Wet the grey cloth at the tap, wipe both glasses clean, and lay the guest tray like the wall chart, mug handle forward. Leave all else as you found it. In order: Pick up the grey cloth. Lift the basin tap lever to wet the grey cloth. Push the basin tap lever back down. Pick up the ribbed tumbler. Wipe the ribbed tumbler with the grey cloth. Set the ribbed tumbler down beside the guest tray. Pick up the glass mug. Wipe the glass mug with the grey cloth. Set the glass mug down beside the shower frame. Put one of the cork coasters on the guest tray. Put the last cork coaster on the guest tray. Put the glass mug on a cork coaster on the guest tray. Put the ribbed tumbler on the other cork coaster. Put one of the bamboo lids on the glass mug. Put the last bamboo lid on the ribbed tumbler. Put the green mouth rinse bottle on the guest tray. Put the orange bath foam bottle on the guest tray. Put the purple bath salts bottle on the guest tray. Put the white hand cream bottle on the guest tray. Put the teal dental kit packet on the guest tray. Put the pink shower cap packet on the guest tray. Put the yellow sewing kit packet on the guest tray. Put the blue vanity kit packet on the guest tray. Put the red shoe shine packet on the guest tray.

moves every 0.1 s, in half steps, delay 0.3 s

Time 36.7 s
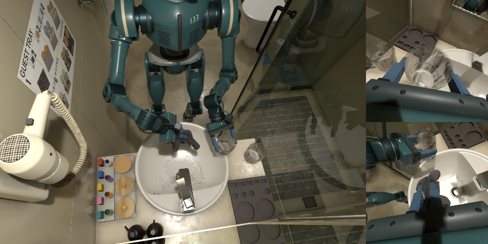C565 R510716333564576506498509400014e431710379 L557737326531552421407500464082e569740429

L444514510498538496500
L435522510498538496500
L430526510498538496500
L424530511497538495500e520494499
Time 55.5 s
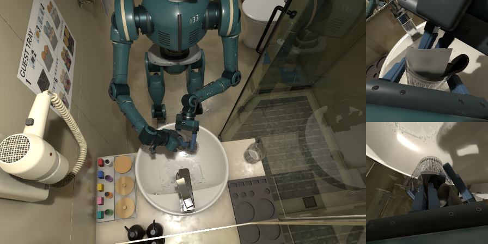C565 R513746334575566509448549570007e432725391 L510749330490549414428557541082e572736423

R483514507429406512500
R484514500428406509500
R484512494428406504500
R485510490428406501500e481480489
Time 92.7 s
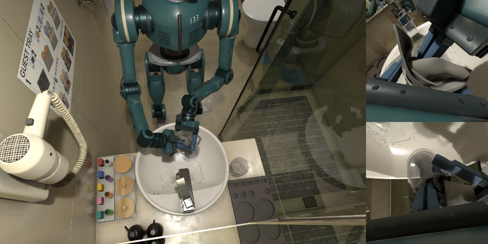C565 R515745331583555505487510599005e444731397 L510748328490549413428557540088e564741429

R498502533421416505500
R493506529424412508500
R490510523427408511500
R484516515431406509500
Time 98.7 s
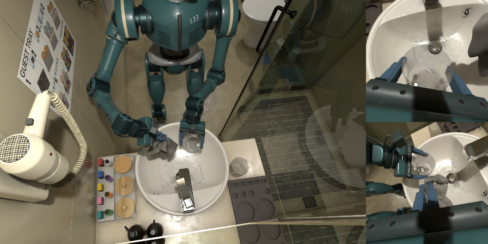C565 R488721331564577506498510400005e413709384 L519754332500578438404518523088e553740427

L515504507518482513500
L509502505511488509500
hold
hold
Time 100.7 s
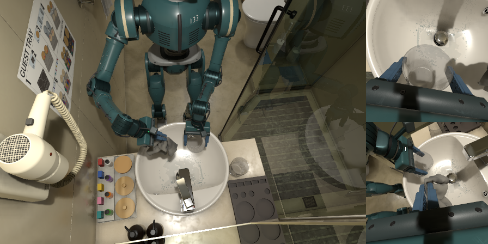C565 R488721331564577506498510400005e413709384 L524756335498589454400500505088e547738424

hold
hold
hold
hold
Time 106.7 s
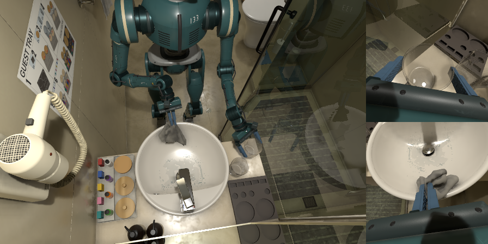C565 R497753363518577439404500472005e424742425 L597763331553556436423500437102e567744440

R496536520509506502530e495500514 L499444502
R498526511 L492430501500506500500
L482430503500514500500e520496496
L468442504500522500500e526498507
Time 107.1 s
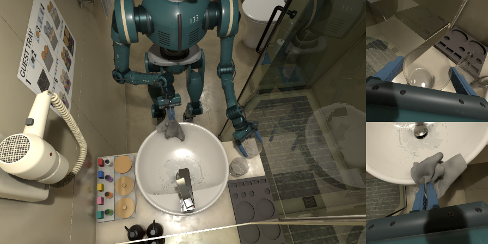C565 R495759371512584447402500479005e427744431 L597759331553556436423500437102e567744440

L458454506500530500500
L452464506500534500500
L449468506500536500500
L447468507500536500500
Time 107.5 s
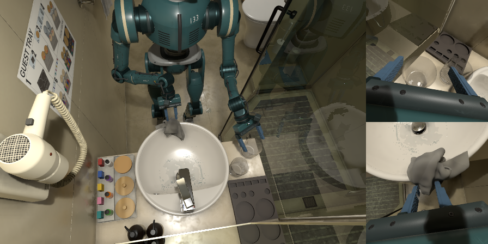C565 R494762373511585448402500479035e425743432 L592745332544556430416500446102e571743439

R500494500 L444466510503534500500
R497468513 L443466511507534501500
R497436521 L439464513510532501500
R509416508491494498500 L436460516516530500500
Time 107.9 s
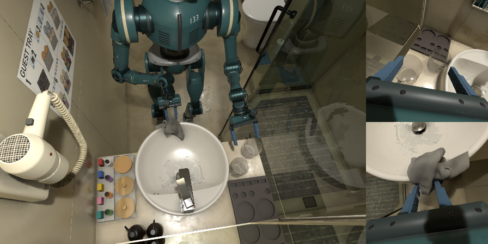C565 R494762373511585448402500479035e425743432 L581738334525556421404500470102e577742442

R520410486483488496500 L435460517520528501500
R526420470478484494500 L435460517523526501500
R529436467478484494500 L433462519526524501500
R518464479 L439464518526520501500
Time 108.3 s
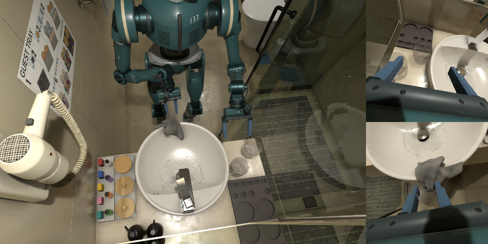C565 R495748374514582445403500476035e429744429 L567729337506564423400501493102e580740438

R507488492496498499500 L450468518523516498500
L471480509514510499500
L490494502
hold
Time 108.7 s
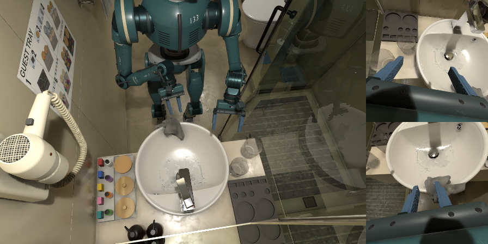C565 R500736369521575437405500468035e432742422 L554722341494576436400500509102e579735424

hold
hold
L500500500
B500500498
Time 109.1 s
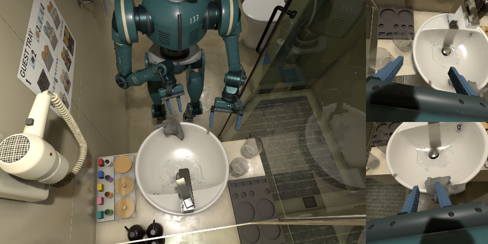C565 R500736369521574437405500468035e432742422 L552720342493579439401500512102e577733419

B501500491
B503499482
B504499472
B506498463
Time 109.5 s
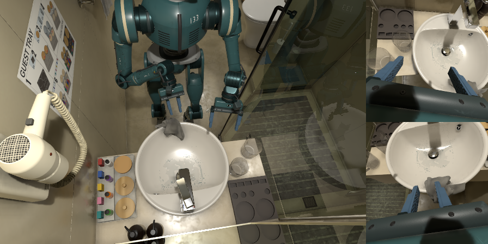C565 R500736369521574437405500468035e432742422 L551720341492579439401500513102e577733419

B507498454
B509498446
B510498438
B511497433
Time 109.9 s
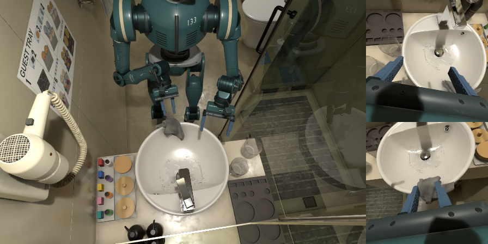C565 R491736367515574435403500477035e429742425 L539720335487579440402500522102e573733411

B511496428
B512496424
B512496421
B513496420
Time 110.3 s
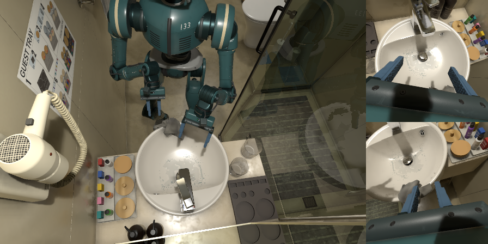C565 R472736366502574433400500496035e422742434 L513720325476579444408500540102e562733394

B513496419
B513497419
B512497422
R502498501 B511496425
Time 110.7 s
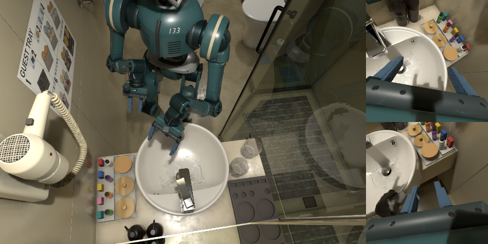C565 R448736369487574435402500520035e416742447 L479720320463579451420500561102e542733376

B511496429
B510497435
B509498441
B508498448
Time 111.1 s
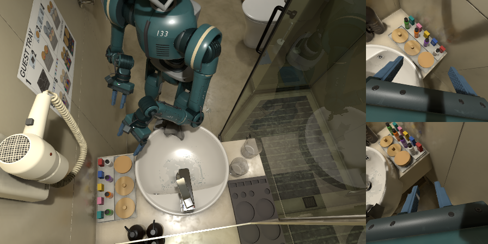C565 R427736378472575440409500542035e414742462 L445720323453579461437500577102e520733362

R500500500 B507498456
B506499466
B504499475
B503499484
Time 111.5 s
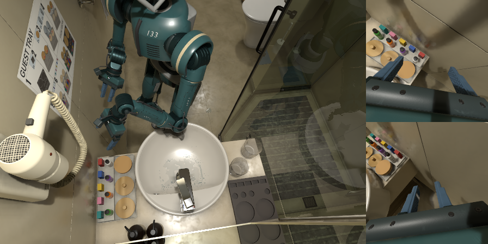C565 R413736388462574445418500557035e414742473 L421720330447579470451500587102e500733356

hold
hold
hold
hold
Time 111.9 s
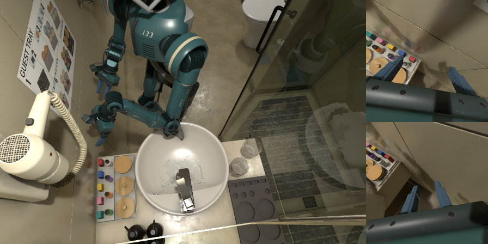C565 R407736392458574448422500563035e415742477 L412720334445579473457500590102e491733354

hold
hold
Le514490475
Le528476450
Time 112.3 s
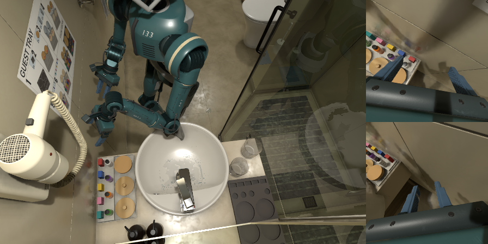C565 R407736392458574448422500562035e415742477 L412720334445579473457500590102e491733354

Le533468441
Le533464444
Le530460447
Le524466457
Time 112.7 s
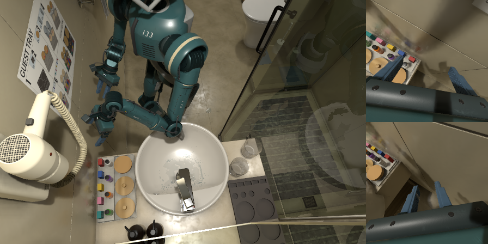C565 R407736392458575448422500562035e415742477 L412720334445579473457500590102e494731349

hold
hold
hold
hold
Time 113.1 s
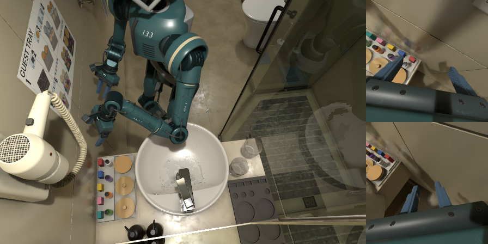C565 R407736392458575448422500562035e415742477 L412720334445579473456500590102e500723338

L513526485
L529554467500500497500
L545576454504502490500
L552586450507506485500
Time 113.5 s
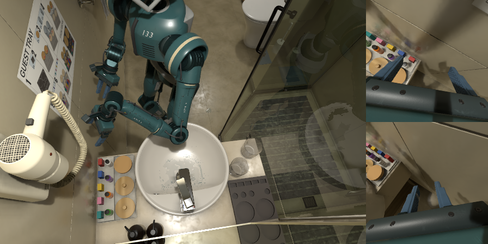C565 R407736392458574448422500562035e415742477 L412720334444579473457500590102e500722338

L555596452509506484500
L555598455509506484500
L549594456506504487500
L542588457504502490500
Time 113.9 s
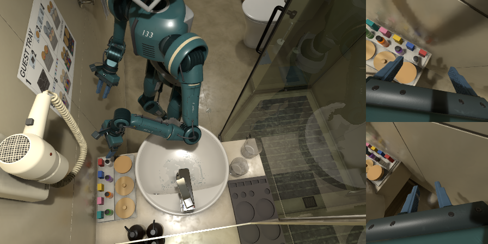C565 R407736392458574448422500562035e415742477 L422737324450584478459500591102e514724338

L528574471
L514554483
L505528494
L501510498
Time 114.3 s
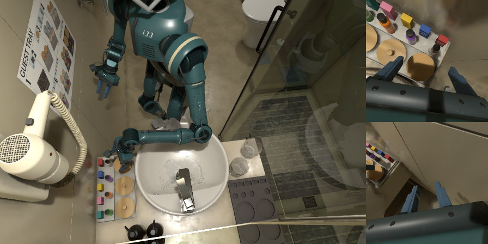C565 R407736392458574448422500562035e415742477 L433757315458589483462500592102e526724339

hold
hold
L499516502
L497532500
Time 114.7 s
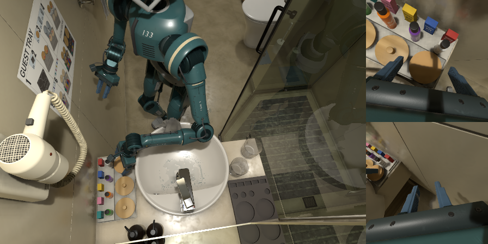C565 R407736392458574448422500562035e415742477 L434763313458589482462500592102e528725341

L497540500
L500538500
L500524500
hold
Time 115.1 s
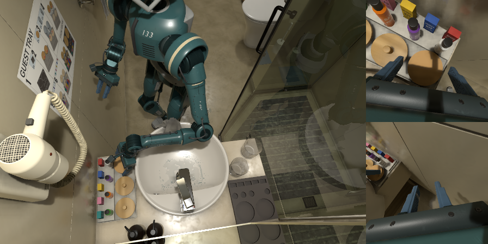C565 R407736392458574448422500562035e415742477 L433767313458589482462500592102e528726342

L500500500
L500500500500500500496
hold
L500500500500500500496
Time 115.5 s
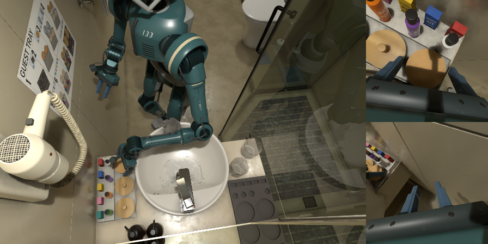C565 R407736392458574448422500562035e415742477 L433771314458589482462500592102e528727343

L500498500500500500496
L500498500500500500496
L500500500500500500496
L500500500500500500496
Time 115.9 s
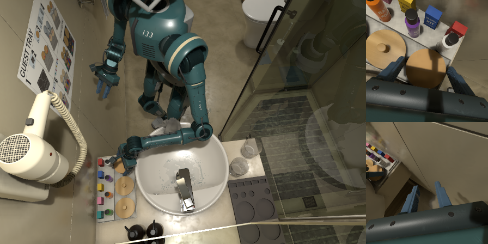C565 R407736392458574448422500562035e415742477 L433771314458589482462500592094e528727343

L500500500500500500496
L500500500500500500496
hold
L500498500500500500496
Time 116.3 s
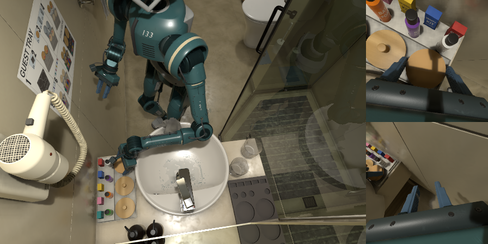C565 R407736392458574448422500562035e415742477 L433771314458589482462500592088e528727343

L500482500
L500466500
L500460500
L500464500
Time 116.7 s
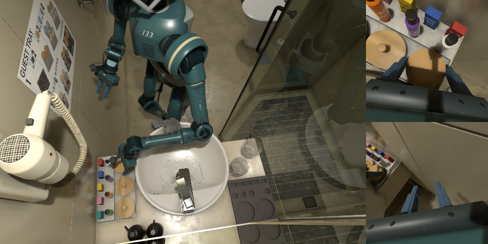C565 R407736392458574448422500562035e415742477 L433771314458589482462500592087e528727343

L500478500
L500492500
hold
hold
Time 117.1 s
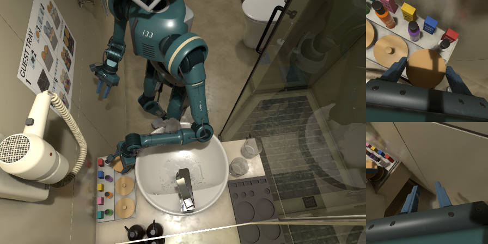C565 R407736392458574448422500562035e415742477 L433763314458589482462500592087e528725341

L519466503501494498500
L543434506501486498500
L577428506501476498500
L604440506503466497500
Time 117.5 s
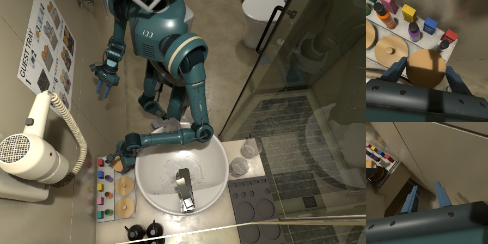C565 R407736392458575448422500562035e415742477 L434762314458589482461500592087e528725341

L621464504503462497500
L628486503503460497500
L630496500503460497500e597482566
L632500498503460497500e584504592
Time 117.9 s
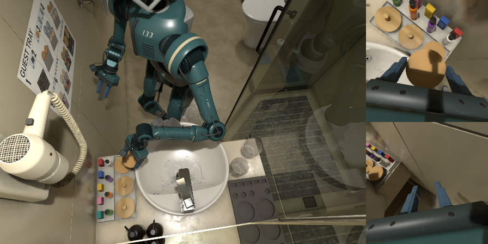C565 R407736392458574448422500562035e415742477 L451747315463590475444499583087e540719340

L638504493501458496500e577504604
L638504488501458496500e565500605
L637502479501458496500
L638502472500458497500
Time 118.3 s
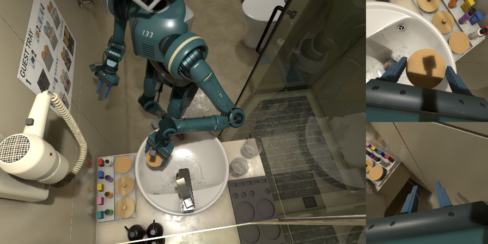C565 R407736392458574448422500562035e415742478 L479746315472590468422499563087e561714353

L639502465500458497500
L636504459500458497500
L633504454500458497500
L630502449498460499500
